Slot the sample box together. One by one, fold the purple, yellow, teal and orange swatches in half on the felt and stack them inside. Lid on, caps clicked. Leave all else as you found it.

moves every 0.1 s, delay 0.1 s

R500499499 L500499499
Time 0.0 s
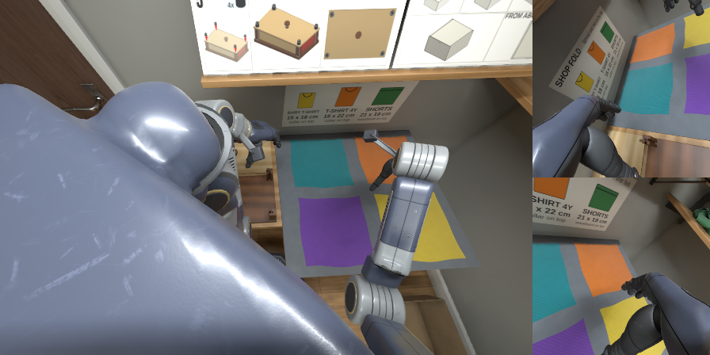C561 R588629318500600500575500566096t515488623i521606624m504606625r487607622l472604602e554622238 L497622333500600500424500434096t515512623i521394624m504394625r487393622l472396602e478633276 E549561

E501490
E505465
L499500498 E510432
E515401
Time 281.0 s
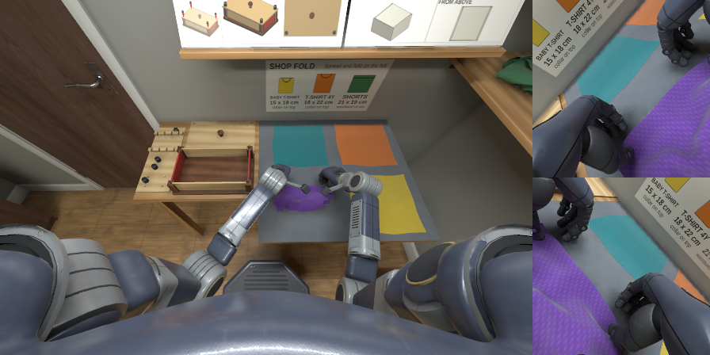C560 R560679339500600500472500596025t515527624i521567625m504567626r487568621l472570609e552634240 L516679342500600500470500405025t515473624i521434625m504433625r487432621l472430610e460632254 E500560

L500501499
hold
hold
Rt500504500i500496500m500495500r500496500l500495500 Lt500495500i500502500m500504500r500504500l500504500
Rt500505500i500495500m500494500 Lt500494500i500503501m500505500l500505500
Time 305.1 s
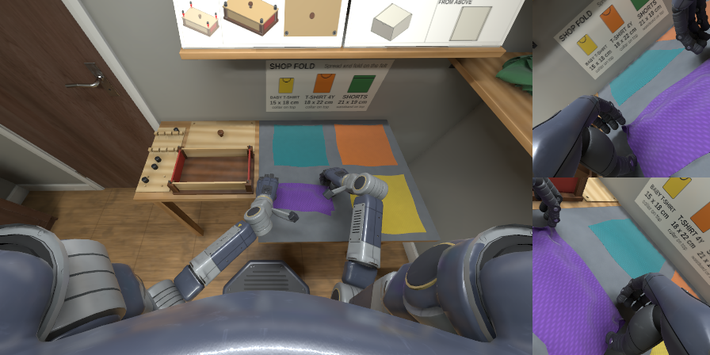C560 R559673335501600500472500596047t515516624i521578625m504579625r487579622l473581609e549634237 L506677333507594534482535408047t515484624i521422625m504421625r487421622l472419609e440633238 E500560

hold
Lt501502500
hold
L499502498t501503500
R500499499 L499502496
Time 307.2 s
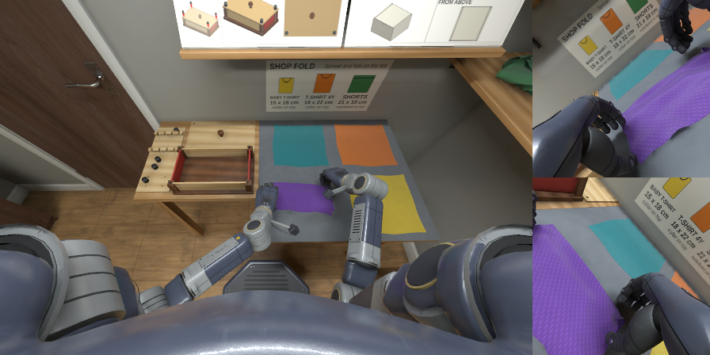C560 R559673335501600500472500596047t515516624i521578625m504579625r487579622l473581609e549634237 L505677324507594534482535408048t515484624i521422625m504421625r487421622l472419609e434632235 E500560

L500494501498500501500
L503491504496501501500t500504500
L506491507495502501500t500496500
L508493509493503502500t500493500
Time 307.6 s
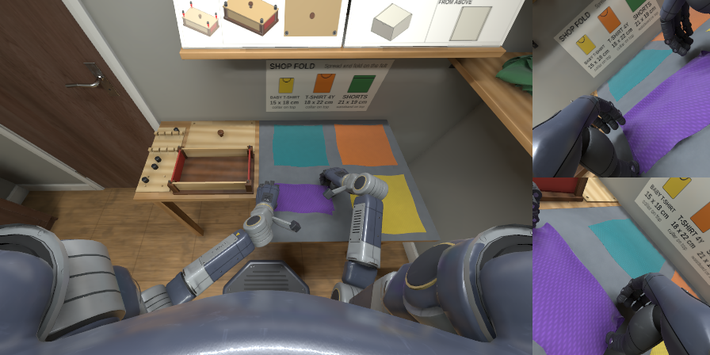C560 R559673335501600500472500596047t515516624i521578625m504579625r487579622l473581609e549634237 L506675325506595530481530407056t515493624i521422625m504421625r487421622l472419609e435633235 E500560

L509493510492503502500t500493500
L509493510492503502500t500495500
L509494510492502502500
L509494510492502502500
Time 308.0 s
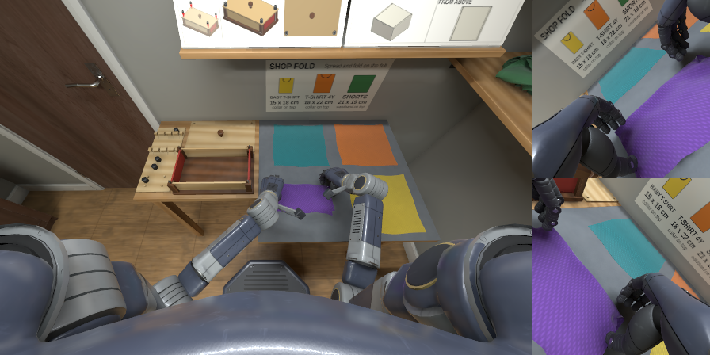C560 R559673334501600500472500596047t515516624i521578625m504579625r487579622l473581609e548634237 L510672329504598518476518405049t515486625i521422625m504421625r487421622l472419609e442634240 E500560

L507495508493503501500
L505496505495502501500
L502497502
L501498500
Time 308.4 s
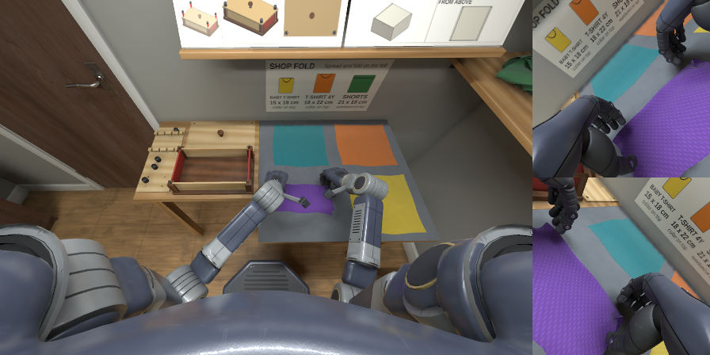C560 R559673334501600500472500596047t515516624i521578625m504579625r487579622l473581609e548634237 L513671332502600509473509404048t515485625i521422625m504421625r487421622l472419609e450634246 E500560

hold
hold
R498501499 L499501500499501500500
R497502499 L499504502498501500500
R496503498500501500500 L500506504497500500500
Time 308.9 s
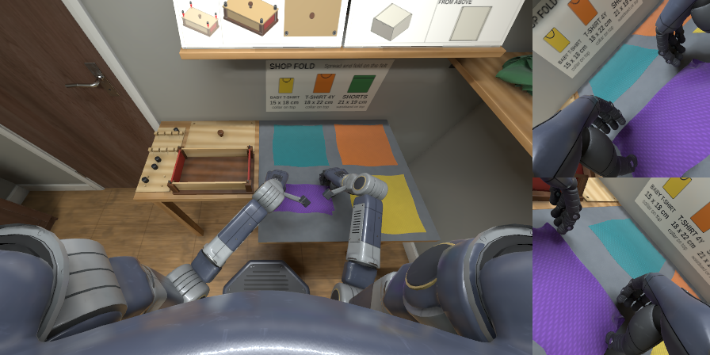C560 R559674334501600500472500596047t515516624i521578625m504579625r487579622l473581609e548634237 L513671332502600508472508404048t515485625i521422625m504421625r487421622l472419609e450634246 E500560

R496504497 L500507505497500501500
R495505498500501501500 L500507506497501501500
R496505498 L500508505497501501500
R497506498501501500500 L500508505497501500500
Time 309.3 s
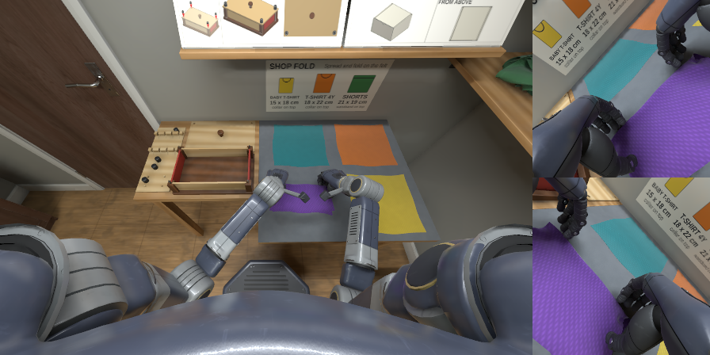C560 R557676334500600500473500596047t515516624i521578625m504579625r487579622l473581609e547633236 L513674334501600503471503404048t515485625i521422625m504421625r487421622l472419609e453633249 E500560

R498506499 L500508503498501500500
R499506499 L499509501499500500500
R500506499 L500509500
R500505499 L500507500
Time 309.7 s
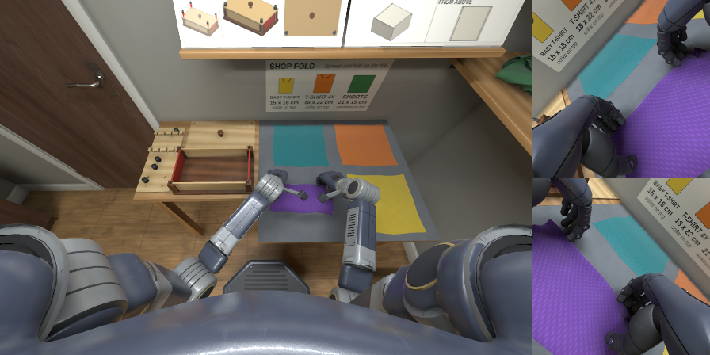C560 R557679334500600500474500596047t515516624i521578625m504579625r487579622l473581609e546633235 L513678336501600500471500404048t515485625i521422625m504421625r487421622l472419609e455633250 E500560

R500504499 L500505499
hold
R499501499
Lt501500500
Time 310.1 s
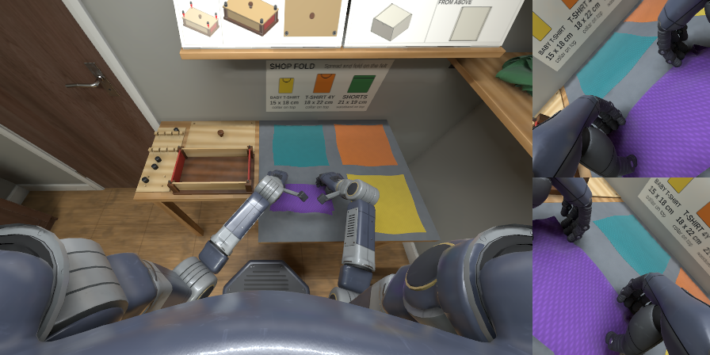C560 R557680334500600501474500597047t514516624i521578625m504579625r487579622l473581609e546633235 L514680336501600500471500404048t514485624i521422625m504421625r487421622l472419609e455633251 E500560

Rt501499501
Rt501505501i500496501m500496501r500495500l500497500 Lt501496500i500504500m500504500r500504500l500505500
Rr500494500l500496500 Lt501495500i500505500m500505500r500505500l500506500
Ri500496500m500495500 Lr500505500l500506500
Rt500506500i500494500m500494500r500494500l500496500 Lt500495500i500505500m500505500r500505500l500506500
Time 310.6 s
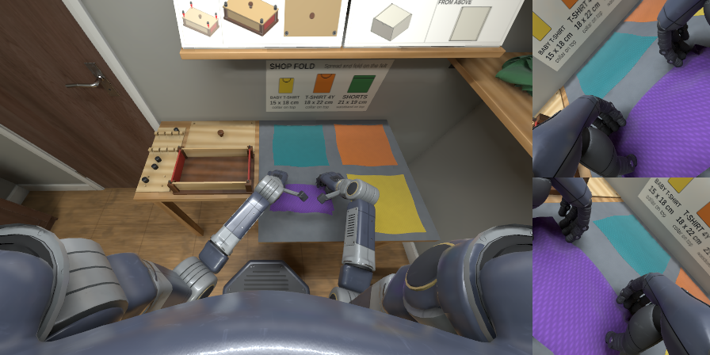C560 R557680334500600500474500597044t515517625i521575626m504576626r487574622l473578609e546633235 L514680336501600500471500404044t515484624i521425625m504425625r487425622l472424609e455633251 E500560

Rt500507500i500494500m500494500r500494500l500496500 Lt500495500i500505500m500505500r500505500l500505500
R499502500500500500500t500507499i500495500m500495500r500494500l500496500 Li500505500m500505500r500505500l500505500
Rt501502499i500494500m500494500r500494500l500496500 Lt501494500i500505500m500505500r500505500l500505500
Ri500494500m500494500r500494500l500496500 Lt501493500i500505500m500505500r500505500l500505500
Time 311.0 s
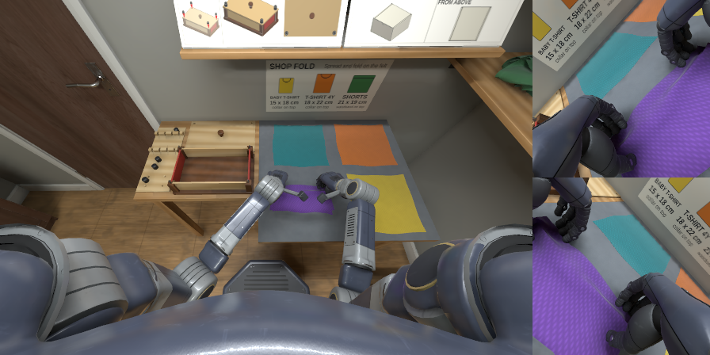C560 R557680334500600500474500597035t514519625i521570626m504569626r487568622l473573609e547633236 L514680336501600500471500404038t514483625i521430625m504431625r487431622l472430609e455633251 E500560

Ri500494500m500494500r500494500l500496500 Li500505500m500505500r500505500l500505500
Ri500493499m500494499r500494499l500495500 Lt501492500i500506500m500505500r500505500l500505500
R500502497i500492499m500494499r500494499l500495500 Lt501497499i500506500m500505500r500505500l500505500
Ri500492499m500494499r500494500l500495500 Li500506500m500505500r500505500l500505500
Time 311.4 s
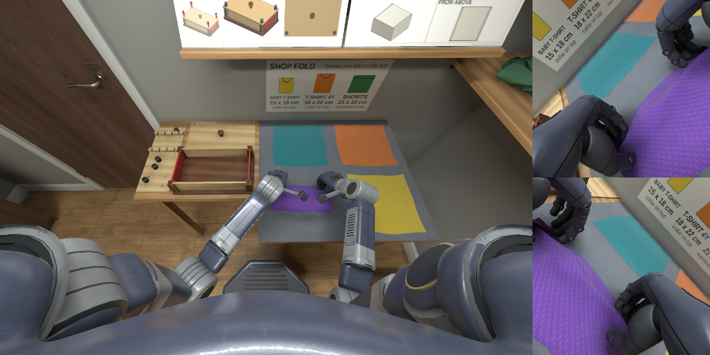C560 R557680334500600501474499597029t515519624i521565626m504562625r487560622l472568609e547633235 L514680336501600500471500404028t515480625i521436626m504437625r487437622l472437609e455633251 E500560

Rm500495500r500495500l500494500 Li500506500m500505500r500505500l500505500
Ri500494499m500496500r500495500l500494500 L499502499i500507500m500505500r500505500l500505500
Ri500494499m500496500r500494500l500494500 L499502498500500501500i500508499m500505500r500505500l500505500
Ri500494500m500495500l500494500 Li500509499m500506500r500505500l501505500
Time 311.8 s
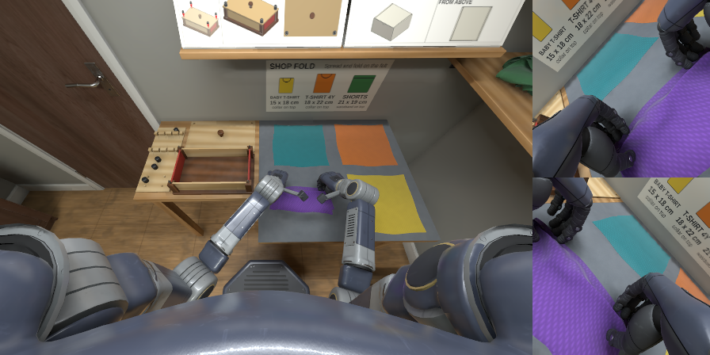C560 R557680334500600501474499597023t515520624i521559626m504556625r487554622l472561610e546633235 L514680336501600500471501404022t515478624i521441627m504443626r487443622l472443609e455633251 E500560

Ri500495500r501495500l500494500 Li500509499m500506500r500506500l501505500
Ri500494500m500495500r501496500l500494500 Li500508499m500506500r500506500l500505500
Rm500495500l500494500 Li500508498m500506499r500506500l500505500
Ri499498499m500495500l500495500 Lt500490499i499506498m500503499
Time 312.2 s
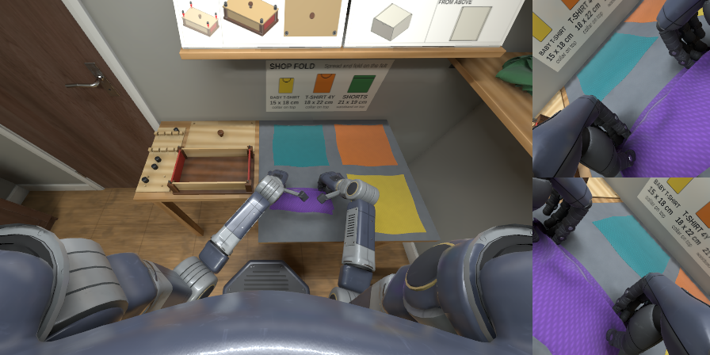C560 R557680334500600501474499597019t515519624i522556627m504551625r488548622l472553610e546633235 L514680336501600500471501404014t515478624i521450626m504449626r487450622l472449609e455633251 E500560

Rt500512499i499492497m500499499 Lt501476495i498511496m501506497
Rt502527494i498485494m501496497 Lt503464488i498516492m501508496
Rt503538487i498478491m501493495 Lt504465485i498518490m501510495
Rt504534486i498481491m501491496 Lt504467485
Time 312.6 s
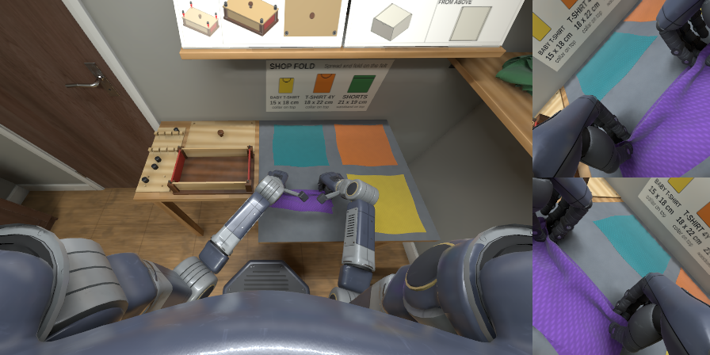C560 R557680334500600500474500597000t516532623i520547624m504547624r488547622l472549610e546633235 L514680336500600500471500404000t515468623i520453624m504454624r487453622l473451609e455633251 E500560

Ri499482491 Lm501509495
Rt504532486i498481491m501490496 Lt504467485m500510495
Rt504533485
Ri498481490
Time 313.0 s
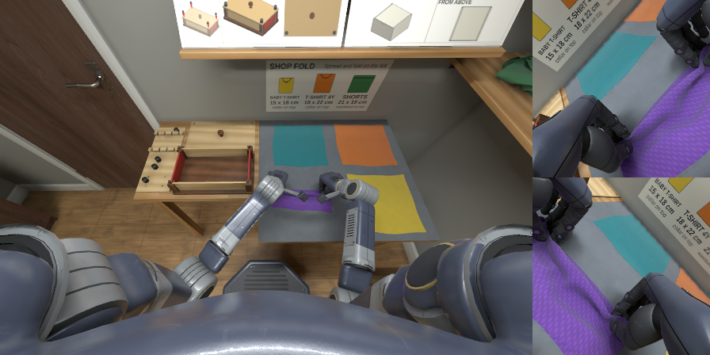C560 R557680334500600500474500597000t516532623i521547624m505546625r488547622l472549610e546633235 L514680336500600500471500404000t516467623i521453625m505454625r487453622l473451609e455633251 E500560

Rt504535484i498481490 Lt503467485
hold
hold
R500497498 L499497498
R500492498 L499492497
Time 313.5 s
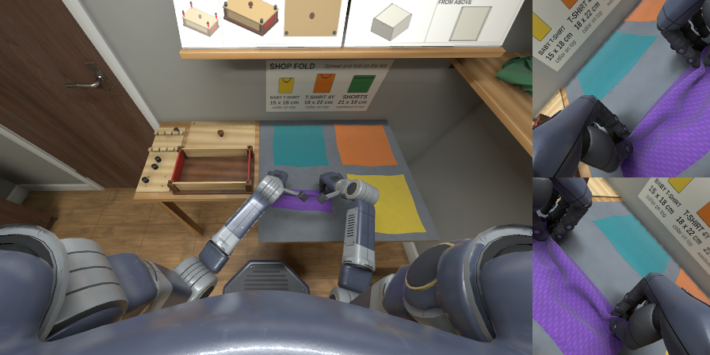C560 R557680334500600500474500597000t516532623i521547624m506546625r488547622l472549610e546633235 L513680336500600500471500404000t516467623i521453625m506454625r487453622l473451609e455633251 E500560

R500486497 L500487496
R499482496 L500483495
R499480496 L499481495
R500480497 L499480495
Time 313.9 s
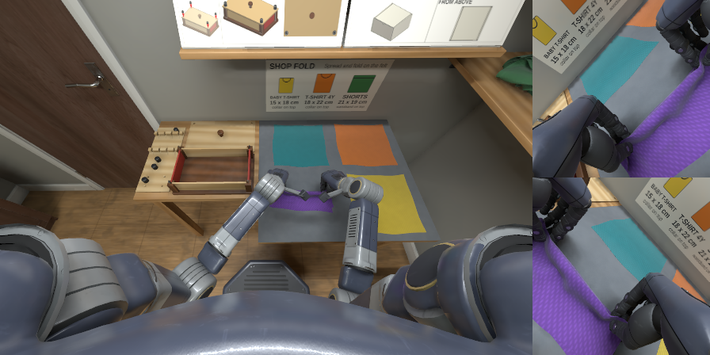C560 R557674332500600500474500597000t516532624i521547624m506546625r488547622l472549610e546633234 L513674334500600500471500404000t516467623i521453625m506454625r487453622l473451609e454633250 E500560

R500480498 L499480496
R500481499501500500500 L500481498501500500500
R499481499502500501500 L500481499501500499500
R499480499502500501500 L499480499502500499500
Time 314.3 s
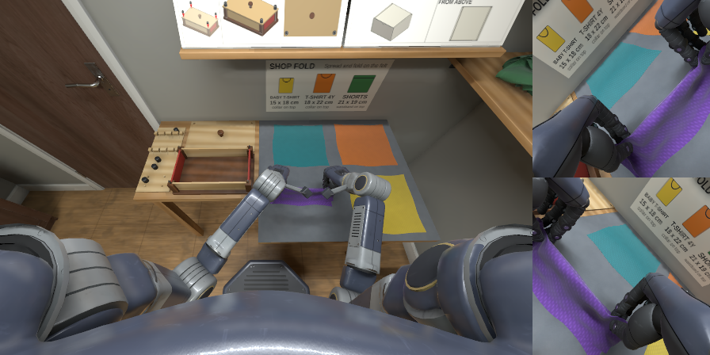C560 R557665332500600501474499597000t516532624i521547624m506546625r488547622l472549610e546633235 L513666333500600501471501404000t516467623i521453625m506454625r487453622l473451609e454633250 E500560

R500480500502500501500 L499480499
R500481501502500500500 L499481499502500500500
R500481501502500500500 L500480501503500499500
R499480501502500501500 L500481501
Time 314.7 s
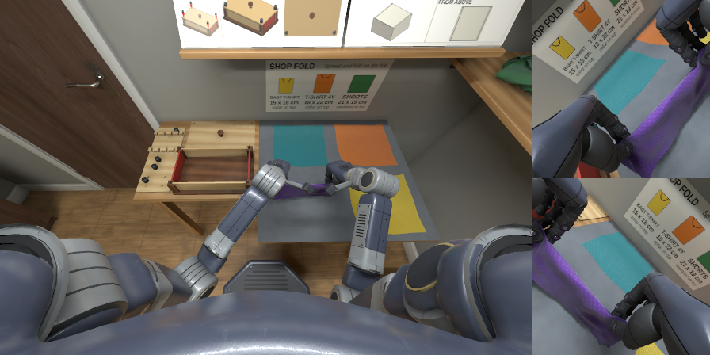C560 R557657333499600505474495596000t516532624i521547624m506546625r488547622l472549610e548633236 L513657333501600504471504404000t516467623i521453625m506454625r487453622l473451609e455633251 E500560

R499480500502500501500 L499481500502500500500
R500481500502500501500 L499481500502500499500
R500485500 L499484500502500499500
R500489500501500500500 L499488500
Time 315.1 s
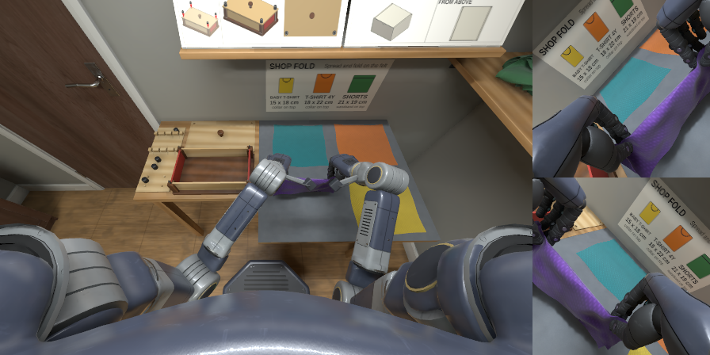C560 R557649333498600508474492596000t516532624i521547624m506546625r488547622l472549610e550634238 L513649334503600507471508405000t516467623i521453625m506454625r487453622l473451609e456633252 E500560

R499494500
hold
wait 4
L499499499501500500500
hold
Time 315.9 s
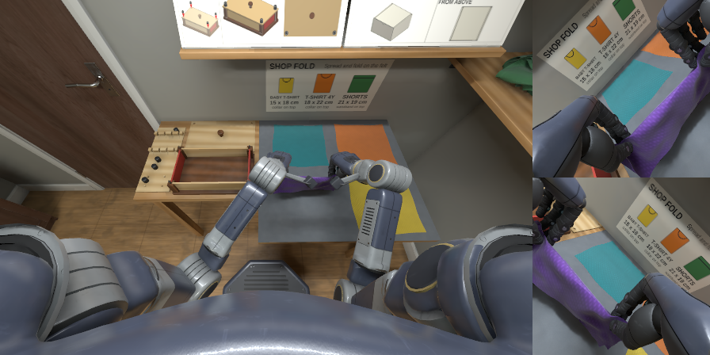C560 R557647334498600508474492596000t516532624i521547624m506546625r488547622l472549610e551634239 L513647334503600508471508405000t516467623i521453625m506454625r487453622l473451609e457633253 E500560

hold
hold
hold
R500499499
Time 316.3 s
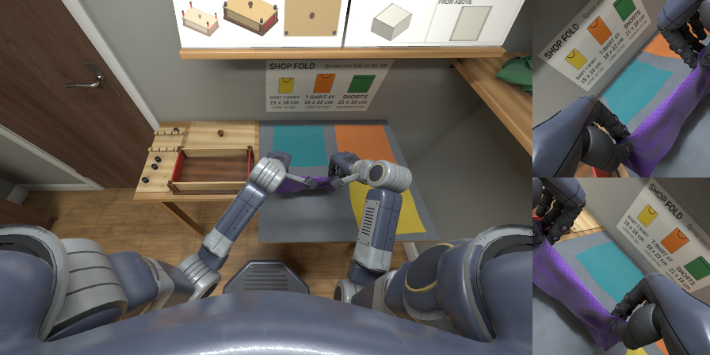C560 R557647334498600508474492596000t516532624i521547624m506546625r488547622l472549610e551634239 L513647334503600508471509405000t516467623i521453625m506454625r487453622l473451609e457633253 E500560

hold
hold
hold
hold
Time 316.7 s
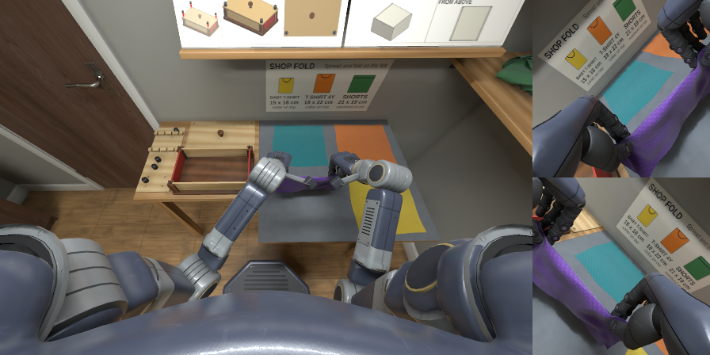C560 R557647334498600508474492596000t516532624i521547624m506546625r488547622l472549610e551634239 L513647334503600508471509405000t516467623i521453625m506454625r487453622l473451609e457633253 E500560

hold
hold
hold
hold
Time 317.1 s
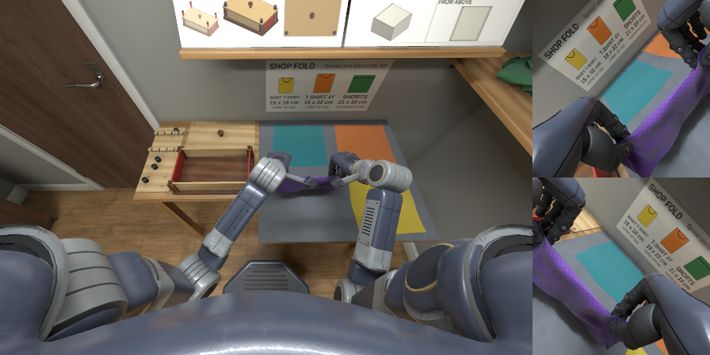C560 R557647334498600508474492596000t516532624i521547624m506546625r488547622l472549610e551634239 L513647334503600508471509405000t516467623i521453625m506454625r487453622l473451609e457633253 E500560

hold
hold
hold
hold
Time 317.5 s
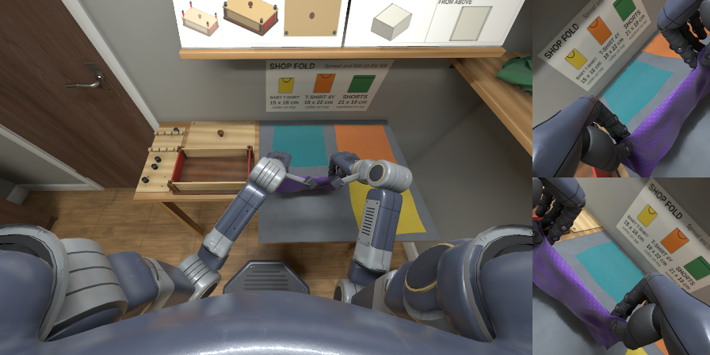C560 R557647334498600508474492596000t516532624i521547624m506546625r488547622l472549610e551634239 L513647334503600508471509405000t516467623i521453625m506454625r487453622l473451609e457633253 E500560

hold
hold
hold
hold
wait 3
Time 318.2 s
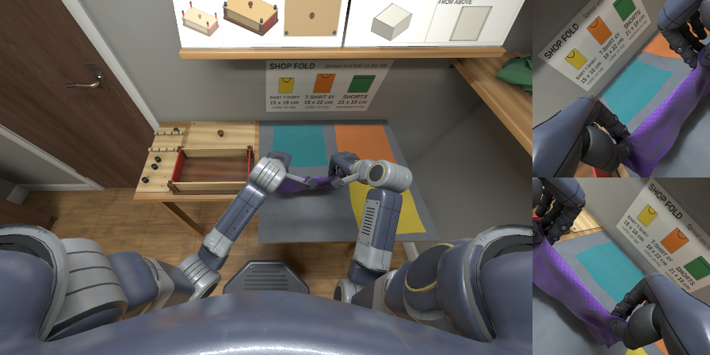C560 R557647334498600508474492596000t516532624i521547624m506546625r488547622l472549610e551634239 L513647334503600508471509405000t516467623i521453625m506454625r487453622l473451609e457633253 E500560

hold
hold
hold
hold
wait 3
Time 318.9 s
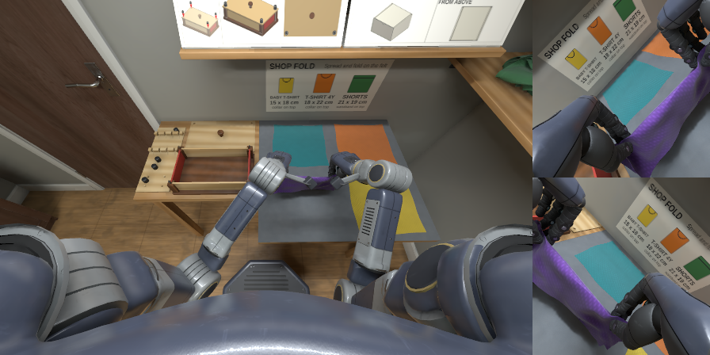C560 R557647334498600508474492596000t516532624i521547624m506546625r488547622l472549610e551634239 L513647334503600508471509405000t516467623i521453625m506454625r487453622l473451609e457633253 E500560

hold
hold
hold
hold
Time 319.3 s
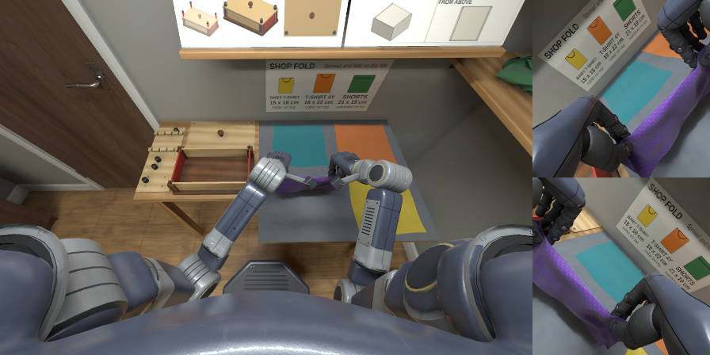C560 R557647334498600508474492596000t516532624i521547624m506546625r488547622l472549610e551634239 L513647334503600508471509405000t516467623i521453625m506454625r487453622l473451609e457633253 E500560

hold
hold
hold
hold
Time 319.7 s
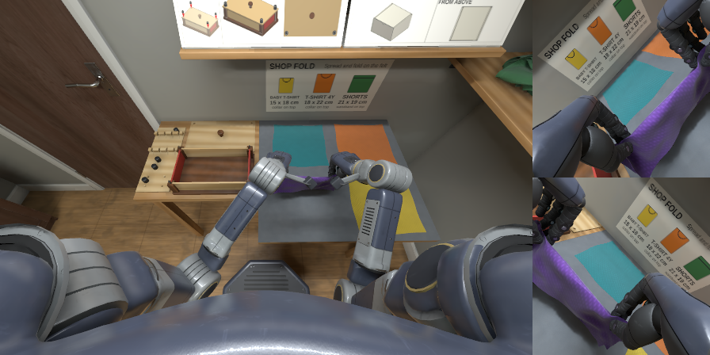C560 R557647334498600508474492596000t516532624i521547624m506546625r488547622l472549610e551634239 L513647334503600508471509405000t516467623i521453625m506454625r487453622l473451609e457633253 E500560

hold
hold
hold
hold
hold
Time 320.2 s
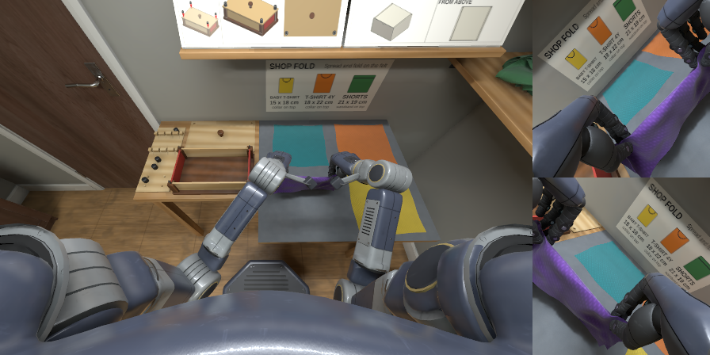C560 R557647334498600508474492596000t516532624i521547624m506546625r488547622l472549610e551634239 L513647334503600508471509405000t516467623i521453625m506454625r487453622l473451609e457633253 E500560

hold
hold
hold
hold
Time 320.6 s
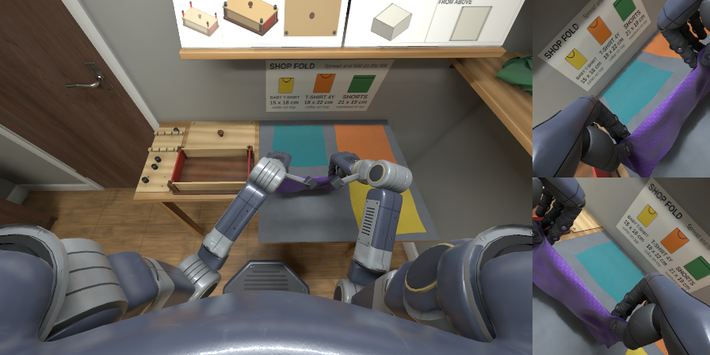C560 R557647334498600508474492596000t516532624i521547624m506546625r488547622l472549610e551634239 L513647334503600508471509405000t516467623i521453625m506454625r487453622l473451609e457633253 E500560

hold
R496496502501500500500 L496496502
R492492505 L492492505501500500500
R488487509502500500500 L488487509502500499500
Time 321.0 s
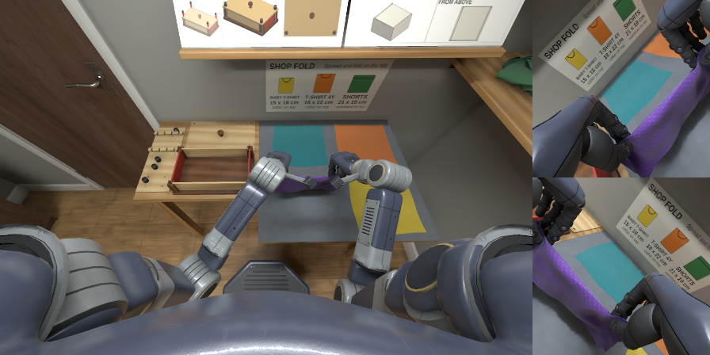C560 R556646334498600509474491596000t516532624i521547624m506546625r488547622l472549610e551634240 L513646335503600508471509405000t516467623i521453625m506454625r487453622l473451609e457633253 E500560

R484484511502500501500 L485484511502499499500e506499503
R483483512502501501500 L483483512
R482484511502501501500 L483484511502500499500
R481486510502501501500 L481486511502499500500
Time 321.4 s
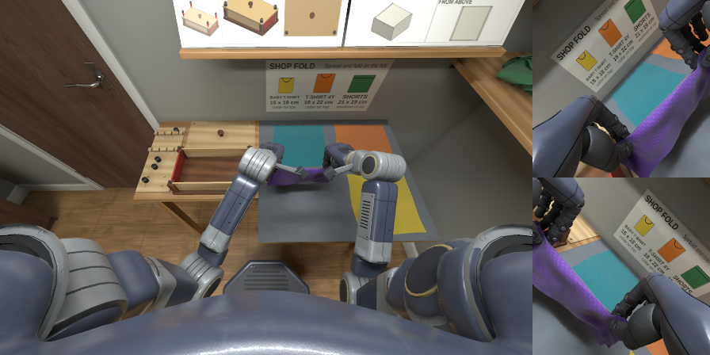C560 R550640339497599511475489596000t516532624i521547624m506546625r488547622l472549610e556634245 L507640340504599511472511405000t516467623i521453625m506454625r487453622l473451609e459632254 E500560

R479488509502500500500 L479489509502499500500
R478490508502500500500 L478491508
R477492507 L476493507
R475495506501500500500 L475495506501500500500
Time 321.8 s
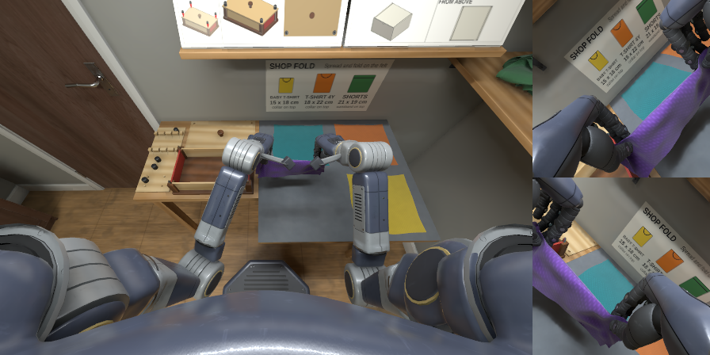C560 R542635344497599514476486596000t516532624i521547624m506546625r488547622l472549610e560633250 L498635344504599513473514405000t516467623i521453625m506454625r487453622l473451609e459632256 E500560

R474497505501500500500 L474497504
R473498504e505497511 L473498503501499499500
R473498504501500501500e506497512 L473498503
R473499503 L473498504501500500500
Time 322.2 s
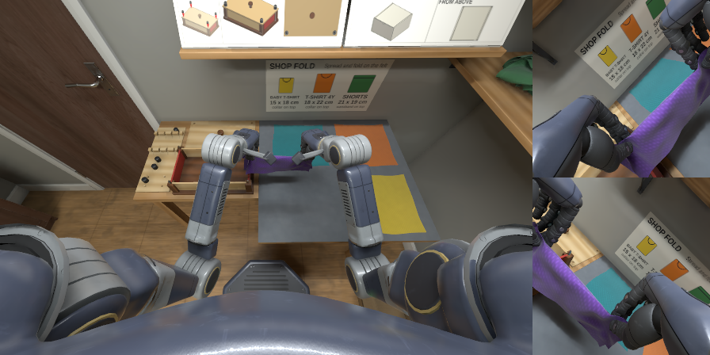C560 R530634346497599514476485596000t516532624i521547624m506546625r488547622l472549610e562632255 L487634347504599514473515405000t516467623i521452625m506454625r487453622l473451609e457632255 E500560

R473498504501499500500 L473499504501500500500
R474498504 L473499504
R474498504501500500500 L473498504501500500500
R473498503 L473498503
